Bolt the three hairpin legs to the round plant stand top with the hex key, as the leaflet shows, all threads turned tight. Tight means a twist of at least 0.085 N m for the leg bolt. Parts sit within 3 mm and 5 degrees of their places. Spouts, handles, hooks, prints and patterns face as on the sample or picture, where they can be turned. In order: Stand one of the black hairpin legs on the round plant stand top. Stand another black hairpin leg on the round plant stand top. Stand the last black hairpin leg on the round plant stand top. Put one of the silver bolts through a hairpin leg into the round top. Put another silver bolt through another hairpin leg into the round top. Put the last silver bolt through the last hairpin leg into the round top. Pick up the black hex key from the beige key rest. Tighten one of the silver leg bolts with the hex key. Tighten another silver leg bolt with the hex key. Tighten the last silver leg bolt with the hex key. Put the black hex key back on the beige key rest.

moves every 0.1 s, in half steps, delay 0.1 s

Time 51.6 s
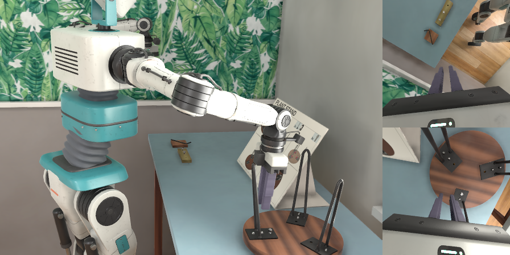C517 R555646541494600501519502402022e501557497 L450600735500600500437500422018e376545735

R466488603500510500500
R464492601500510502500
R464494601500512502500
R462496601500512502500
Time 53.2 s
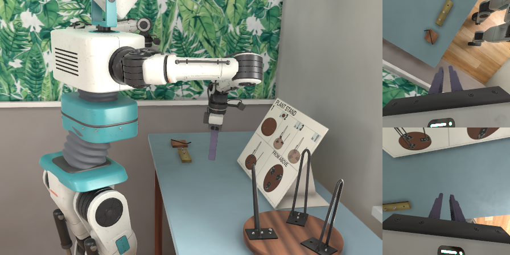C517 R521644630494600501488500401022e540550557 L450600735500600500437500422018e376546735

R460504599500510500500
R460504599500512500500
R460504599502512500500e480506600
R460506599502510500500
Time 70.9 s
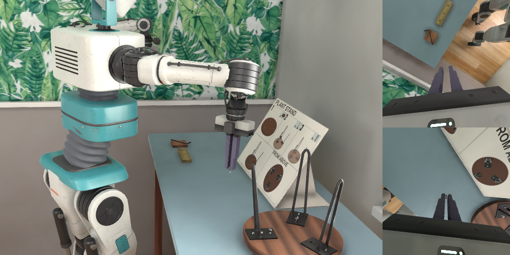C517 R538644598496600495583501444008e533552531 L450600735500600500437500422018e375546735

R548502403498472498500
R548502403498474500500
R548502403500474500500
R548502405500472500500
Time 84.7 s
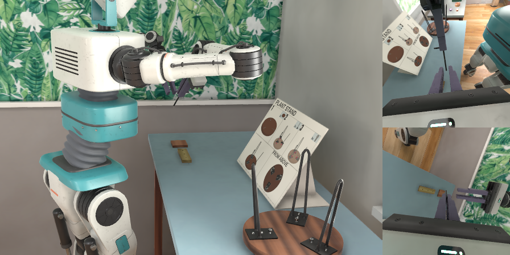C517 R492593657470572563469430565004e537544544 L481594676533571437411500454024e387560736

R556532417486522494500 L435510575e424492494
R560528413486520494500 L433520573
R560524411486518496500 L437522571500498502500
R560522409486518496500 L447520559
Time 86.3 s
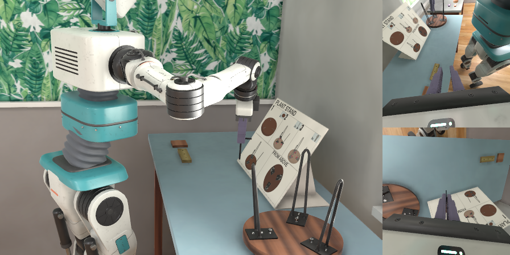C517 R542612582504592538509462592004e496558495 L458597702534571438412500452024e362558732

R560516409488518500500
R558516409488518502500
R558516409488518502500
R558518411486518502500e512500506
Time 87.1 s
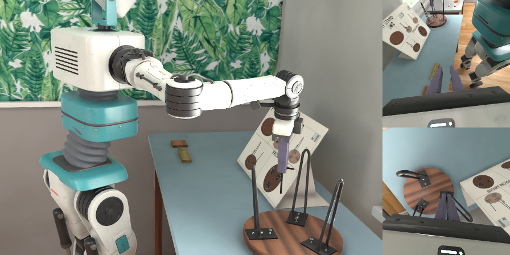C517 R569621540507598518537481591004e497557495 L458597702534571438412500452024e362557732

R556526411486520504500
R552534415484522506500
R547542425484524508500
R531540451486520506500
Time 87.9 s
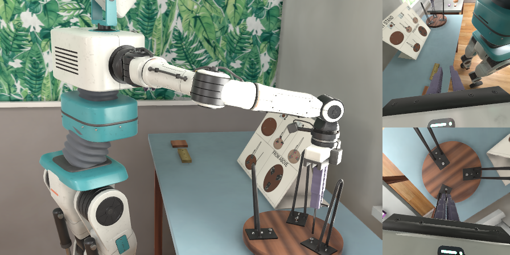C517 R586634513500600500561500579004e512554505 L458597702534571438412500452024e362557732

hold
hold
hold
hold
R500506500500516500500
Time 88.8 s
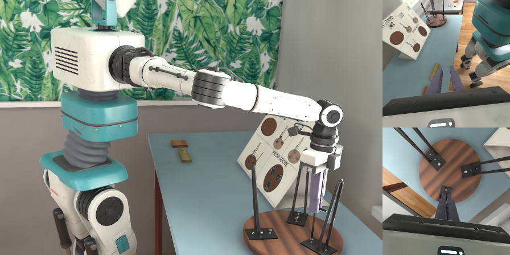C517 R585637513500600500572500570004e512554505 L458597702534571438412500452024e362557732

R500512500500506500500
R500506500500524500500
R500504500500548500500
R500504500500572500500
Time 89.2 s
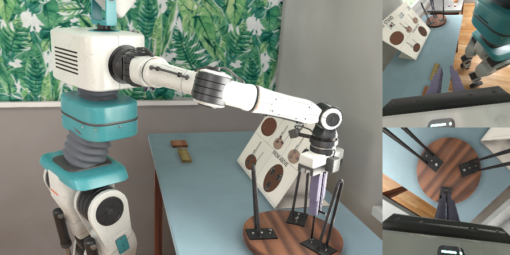C517 R585638513500600500580500560004e513554505 L458597703534571438412500452024e362557732

R500504500500592500500
R500506500500602500500
R500506500500604500500
R500506500502604500500
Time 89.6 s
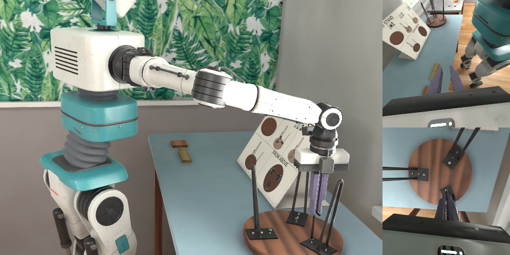C517 R585638513500600500600500500004e513554506 L458597703534571438412500452024e362557732

R500506500502604500500
R500506500500604500500
R502506500500604500500
R500506500500602500500
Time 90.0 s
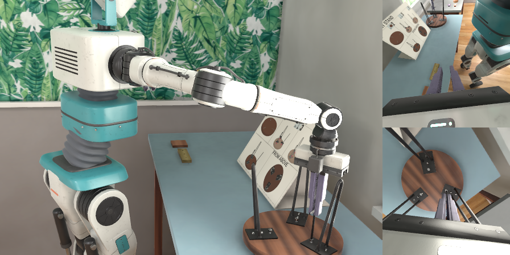C517 R585638513500600500570500429004e513554506 L458597702534571438412500452024e362557732

R500506500500602500500
R500506500500604500500
R500506500500604500500
R500506500500604500500
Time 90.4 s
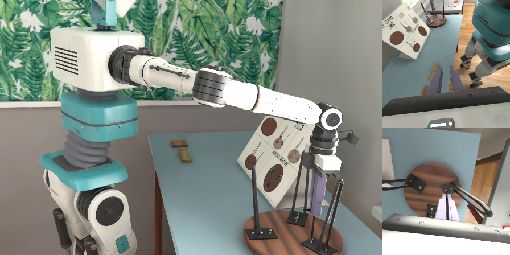C517 R585638513500600500500500400004e513553506 L458597703534571438412500452024e362557732

R500506500500604500500
R500506500500604500500
R500506500500604500500
R500506500500602500500e498506500
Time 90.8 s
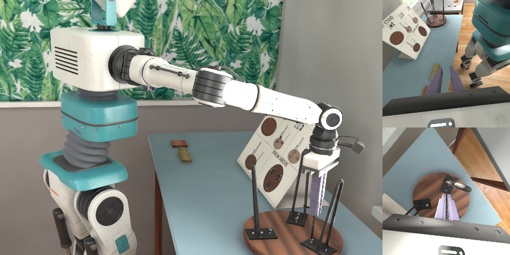C517 R585639513500600500430500429004e513553506 L458597703534571438412500452024e362557732

R500506500500602500500
R500506500500604500500
R500506500500604500500
R500506500500604500500
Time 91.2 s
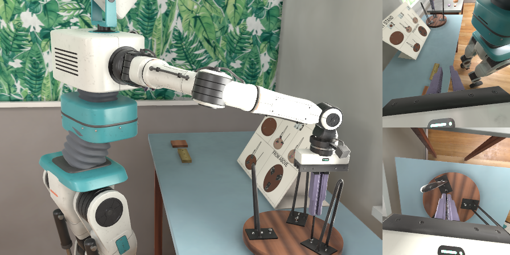C517 R585639513500600500400500499004e513554506 L458597703534571438412500452024e362558732

R500506500500596500500
R500506500500560500500
R500506500500522500500
hold
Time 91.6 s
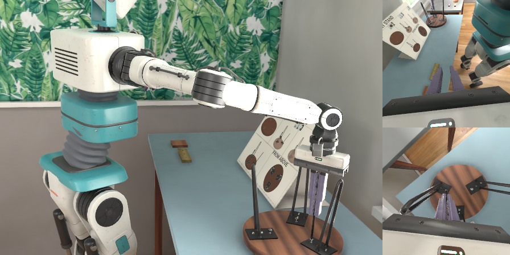C517 R585639513500600500419500559004e513554506 L458597703534571438412500452024e362558732

hold
R500494498500498500500
R500484498500492500500
R500482500502470500500
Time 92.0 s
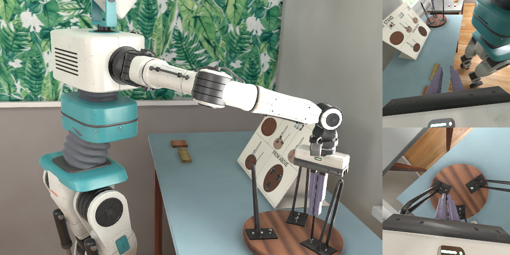C517 R585638513500600500420500560004e513554505 L458597702534571438412500452024e362558732

R500490502500446500500
R500498500500420500500
R500502500500400500500
R502502500500392500500
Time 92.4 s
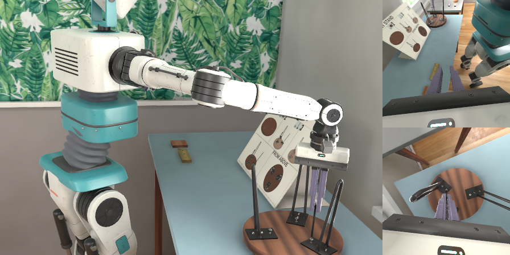C517 R585636513500600500403500525004e512553505 L458597702534571438412500452024e362558732

R502500500500390500500
R500500500500390500500
R500500500500390500500
R500500500500390500500
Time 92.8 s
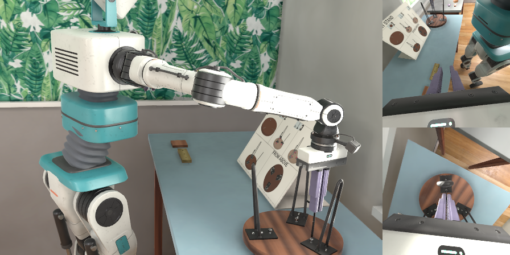C517 R585636513500600500416500446004e512553505 L458597702534571438412500452024e362558732

R502500500502390500500
R502500500502390500500
R500500500500390500500
R500502502500390498500
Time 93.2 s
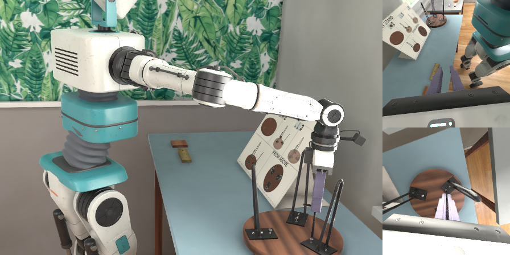C517 R586636513500600500484500401004e513553505 L458597702534571438412500452024e362558732

R500500502500390500500
R500500500500390500500
R498502500500390500500
R498500500500390500500
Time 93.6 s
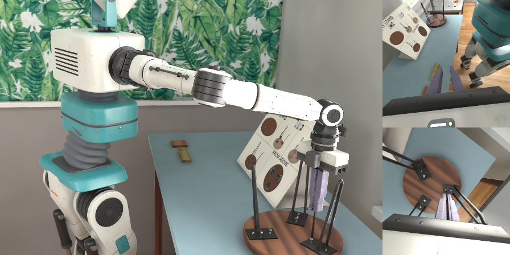C517 R586636513500600500562500422004e512553505 L458597702534571438412500452024e362558732

R500500502500390500500
R500500500500390500500
R500500500500388502500
R498500500500388500500
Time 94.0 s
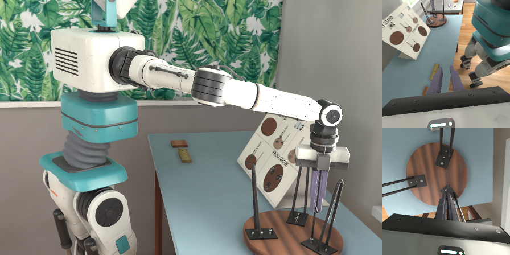C517 R586636513500600500600500494004e512553505 L458597702534571438412500452024e362558732

R498502500500390500500
R498500498500390500500
R500500500500390500500
R500500500500390500500
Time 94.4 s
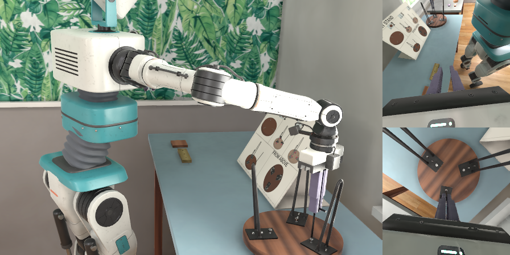C517 R585636513500600500571500570004e512553505 L458597702534571438412500452024e362558732

R500500500500398500500e502506502
R500500500500436500500
hold
R500500500498496500500
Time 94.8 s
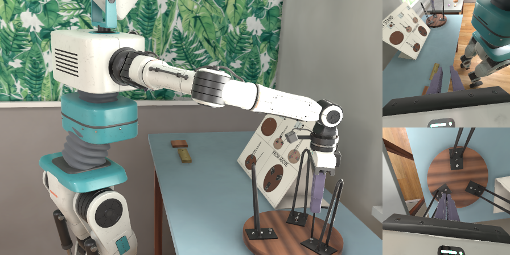C517 R585636513500600501510499599004e512553505 L458597702534571438412500452024e362559732

hold
R500500500500500500500
R500500500
R500504500
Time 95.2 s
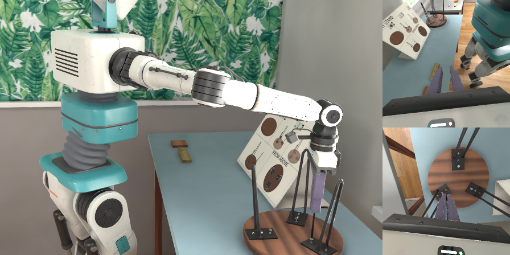C517 R585636513500600500508500600004e512553505 L458597702534571438412500452024e362559732

R500508500
R500510500
R500510498500506500500
R500508500500532500500
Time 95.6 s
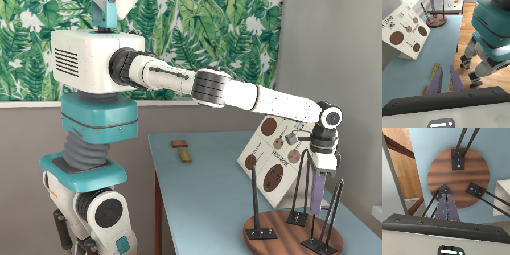C517 R585638513500600500508500600004e512553505 L458597702534571438412500452024e362559732

R500504500500562500500
R500502500500586500500
R500502500500604500500
R500502500500610500500
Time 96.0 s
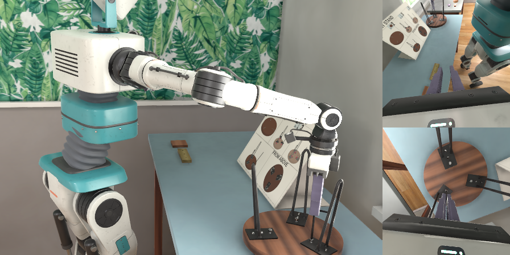C517 R585639513500600500548500588004e513554505 L458597702534571438412500452024e362559732

R500504500500610500500
R500504500500610500500
R500504500500610500500
R500504500500610500500
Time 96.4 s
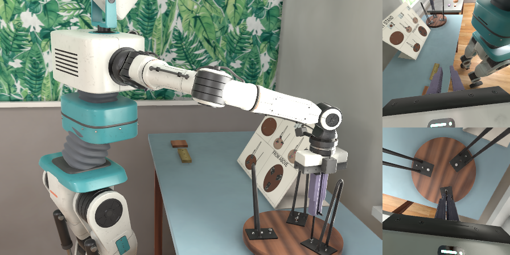C517 R585639513500600500597500523004e513553505 L458597703534571438412500452024e362559732

R500504500500612500500
R500504500500612500500
R500504498500610500500
R500504498500610500500
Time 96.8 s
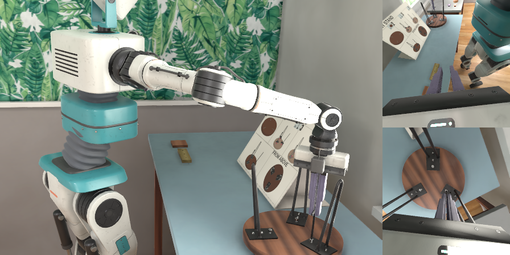C517 R585639513500600500582500443004e513553505 L458597703534571438412500452024e362559732

R500504500500610500500
R500504500500610500500
R500504500500610500500
R500504498500610500500
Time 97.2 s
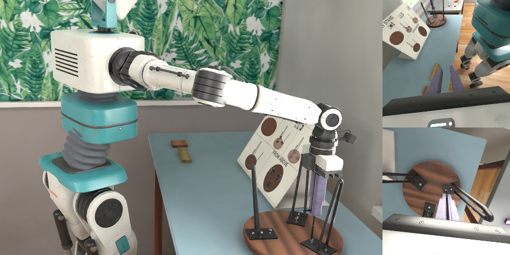C517 R585639513500600500512500401004e513553505 L458597703534571438412500452024e362559732

R500504498500610500500
R500504500500610500500
R500504500500610500500
R500504500500610500500
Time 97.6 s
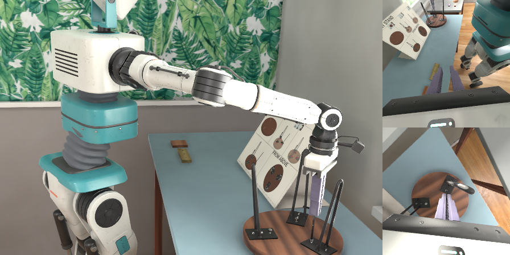C517 R585639513500600500443500418004e513553506 L458597703534571438412500452024e362559732

R500504500500612500500
R500504500500612500500
R500504500500610500500
R500504500500610500500
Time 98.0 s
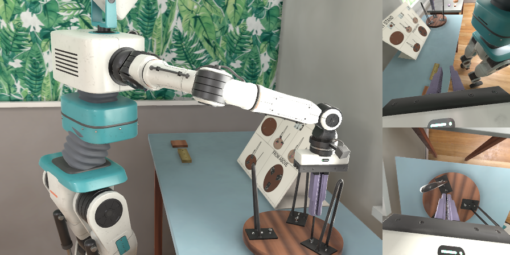C517 R585639513500600500400500498004e513553506 L458597703534571438412500452024e362559732

R500504500500602500500
R500504500500564500500
hold
hold
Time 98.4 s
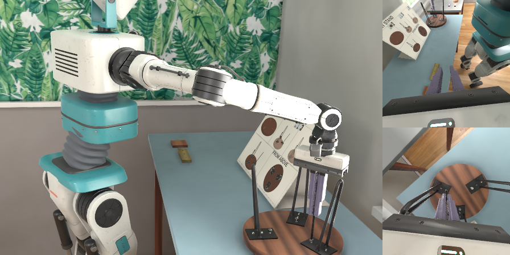C517 R585639513500600500422500562004e513553506 L458597703534571438412500452024e362559732

hold
R500492500
R500482498500490500500
R500482498500466500500
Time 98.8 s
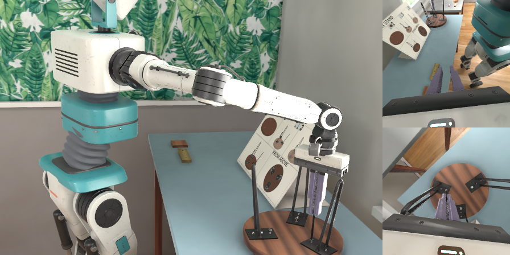C517 R585638513500600500422500563004e513553505 L458597702534571438412500452024e362559732

R500492502500440500500
R502498502500416500500
R502500500500398500500
R500502498500390500500
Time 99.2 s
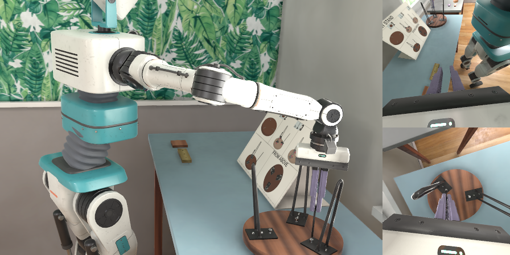C517 R585636513500600500401500516004e512552505 L458597702534571438412500452024e362559732

R500502500500390500500
R502500500500390500500
R502500500500390500500
R500500500500390500500
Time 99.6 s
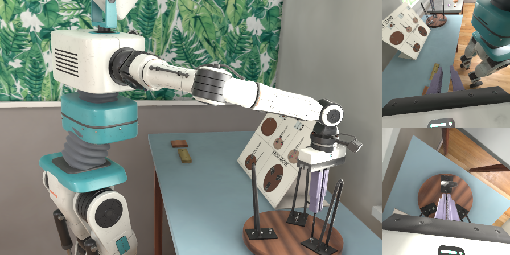C517 R586636513500600500422500437004e513552505 L458597702534571438412500452024e362559732

R500500502500390500500
R500500502500390500500
R500500500500390500500
R500500500500390500500
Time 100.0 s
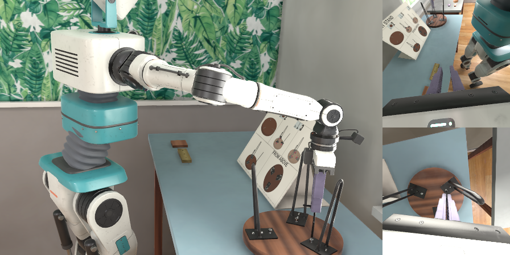C517 R586636513500600500494500400004e513552505 L458597702534571438412500452024e362559732

R500500500500390500500
R500500502500390500500
R500500502500390500500
R500502500500390500500
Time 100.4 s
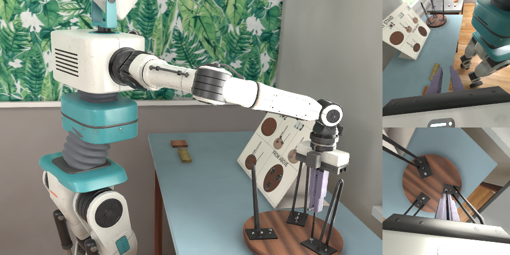C517 R586636513500600500570500429004e512552505 L458597702534571438412500452024e362559732

R500502500500388502500
R500500500500388502500
R500500500500390500500
R498500500500390500500
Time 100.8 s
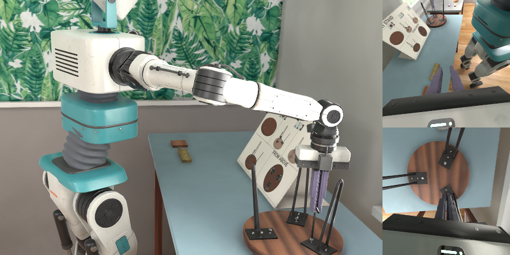C517 R586637513500600500600500505004e513552506 L458597702534571438412500452024e362559732

R498500500500390500500
R500500500500390500500
R500500498500390500500
R500500498500390500500
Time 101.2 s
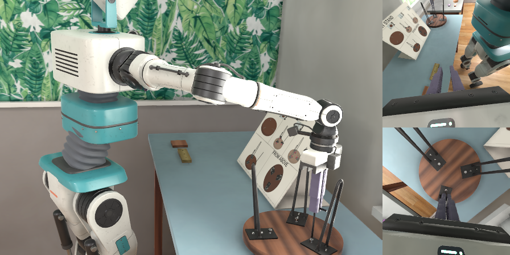C517 R585636513500600500563500577004e512552505 L458597702534571438412500452024e362559732

R500500500500398500500
R498500500500436500500
hold
R500500500500496500500
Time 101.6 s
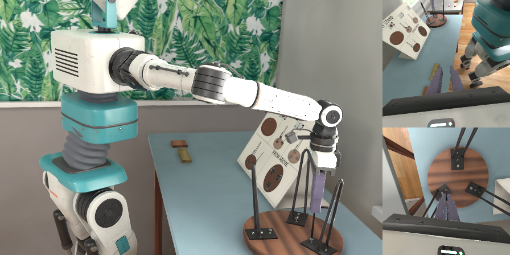C517 R585637513500600500509500600004e512551505 L458597702534571438412500452024e362559732

hold
hold
R500504500
R500508500
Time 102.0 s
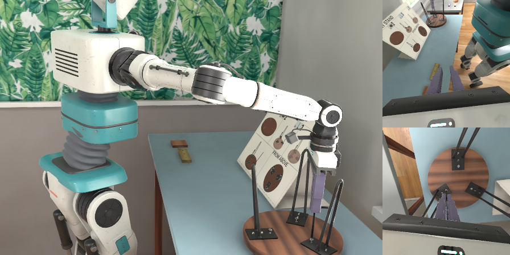C517 R585637513500600500508500600004e512551505 L458597702534571438412500452024e362559732

R500512500
R500512500500506500500
R500508500500532500500
R500502500500562500500
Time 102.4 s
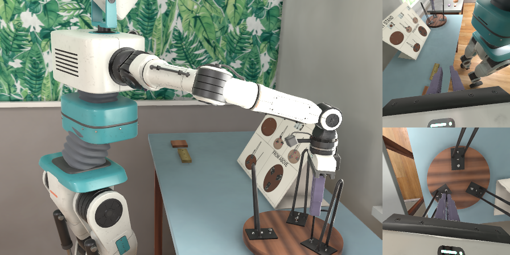C517 R585639513500600500513500599004e513552506 L458597702534571438412500452024e362559732

R500502500500588500500
R500502500500602500500
R500502500500608500500
R500502500500610500500
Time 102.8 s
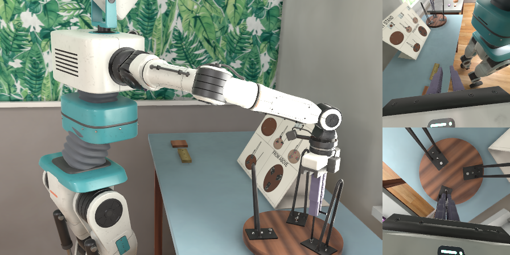C517 R585639513500600500573500569004e513552506 L458597703534571438412500452024e362559732

R500502500500610500500
R500502500500610500500
R500502500500610500500
R500502500500610500500
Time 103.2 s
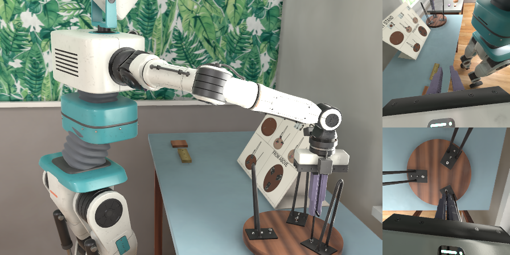C517 R585639513500600500600500492004e513552506 L458597702534571438412500452024e362559732

R500502500500610500500
R500502500502612500500
R500502500502612500500
R502502500500610500500
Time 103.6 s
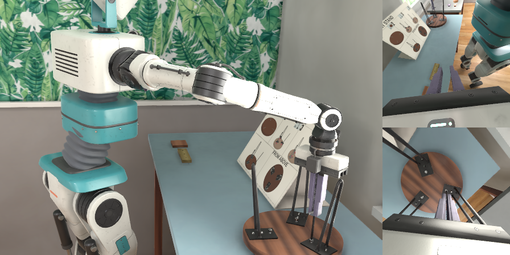C517 R585639513501600500560500420004e513552506 L458597702534571438412500452024e362559732

R500502500500610502500
R500502498500610500500
R500502500500610500500
R500502500500610500500
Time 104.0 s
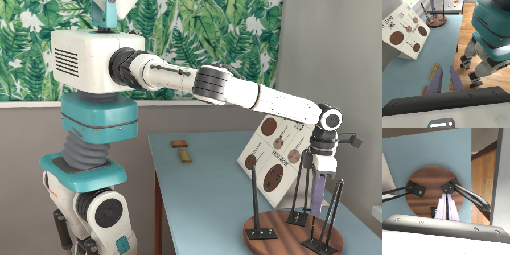C517 R585639513500600500481500402004e513552506 L458597702534571438412500452024e362559732

R500502500500610500500
R500502500500610500500
R500502500500610500500
R500502500500610500500
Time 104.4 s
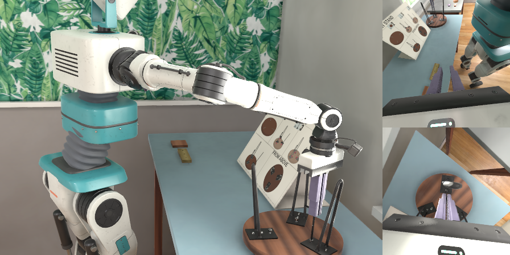C517 R585639513500600500420500439004e513552506 L458597702534571438412500452024e362559732

R500502500500610500500
R500502500500610500500
R500502500500612500500
R500502500500604500500
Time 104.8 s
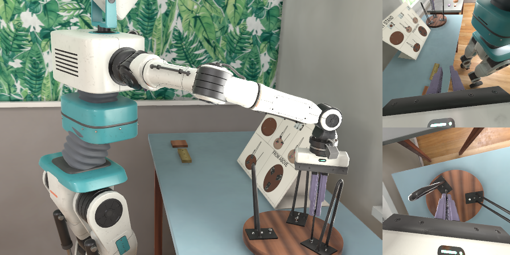C517 R585639513500600500404500529004e513552506 L458597702534571438412500452024e362559732

R500502500500564500500
hold
hold
R500502498500500500500
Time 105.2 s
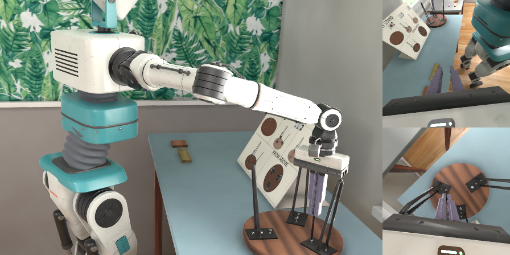C517 R585639513500600500423500563004e513551506 L458597702534571438412500452024e362559732

hold
R500492498500498500500
R500482500500490500500
R500482500500466500500
R500490500500440500500
R502498500500416500500
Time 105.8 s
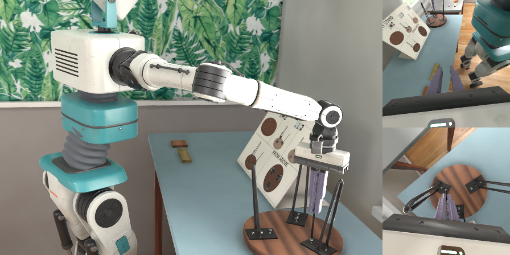C517 R585636513500600500416500554004e513550505 L458597702534571438412500452024e362559732

R502500500500400500500
R500500500500392500500
R500500498500390500500
R502500500500390500500
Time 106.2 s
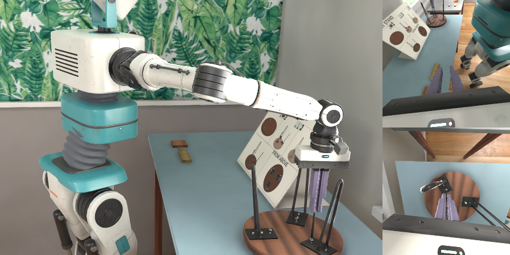C517 R585636513500600500401500485004e513551506 L458597702534571438412500452024e362559732

R502502500500390500500
R500502500500390500500
R500500500500390500500
R500500500500388500500
